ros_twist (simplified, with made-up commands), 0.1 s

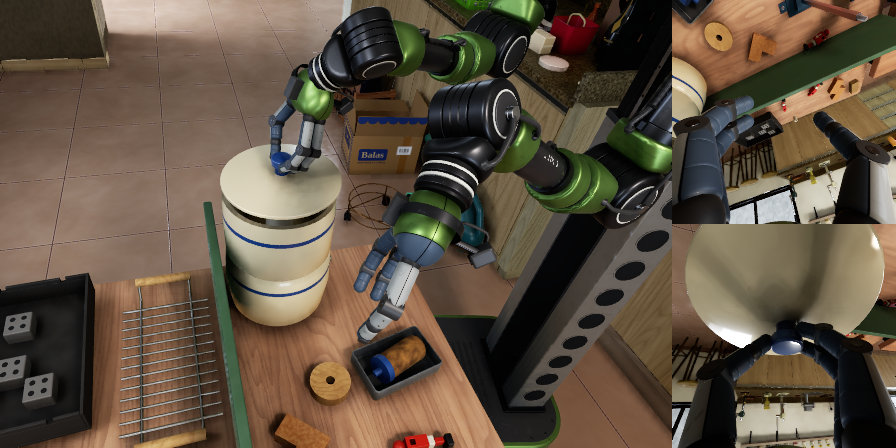R 650 135 358, 36 23 -91, -54 84 0, 25, tips 0 -20 144, 12 21 146, -12 22 146. L 543 461 388, 37 19 -91, 18 94 28, 66, tips 0 42 145, 12 -41 147, -12 -42 146. Base. Camera 640 788 806, -11 -74 -67, -99 5 10

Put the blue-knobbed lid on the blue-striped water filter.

right_twist: {linear: {x: 0.011, y: -0.018, z: -0.068}, angular: {x: 0.08, y: -0.17, z: 0.00}}
right_gripper: {position: 0.010}
right_thumb: {thumb_x: 0.000, thumb_y: 0.000, thumb_z: 0.000}
right_index: {index_x: 0.000, index_y: 0.000, index_z: 0.000}
right_middle: {middle_x: 0.000, middle_y: 0.000, middle_z: 0.000}
left_twist: {linear: {x: 0.000, y: 0.000, z: 0.000}, angular: {x: 0.00, y: 0.00, z: 0.00}}
left_gripper: {position: 0.066}
left_thumb: {thumb_x: 0.000, thumb_y: 0.000, thumb_z: 0.000}
left_index: {index_x: 0.000, index_y: 0.000, index_z: 0.000}
left_middle: {middle_x: 0.000, middle_y: 0.000, middle_z: 0.000}
cmd_vel: {linear: {x: 0.000, y: 0.000}, angular: {z: 0.00}}
